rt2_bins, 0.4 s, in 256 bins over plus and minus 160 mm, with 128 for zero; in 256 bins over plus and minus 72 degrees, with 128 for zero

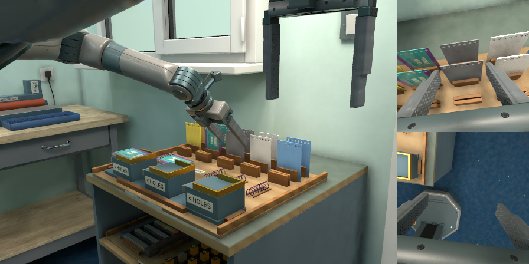R 529 -234 290, 0 0 -100, 0 -100 0, 128. L 827 186 95, 71 0 -71, 0 -100 -1, 86. Base. Camera 42 -500 360, 67 71 -23, 72 -69 -3

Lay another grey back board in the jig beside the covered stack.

0 128 128 128 128 128 128 0 128 128 133 128 128 128 112 128 128 128
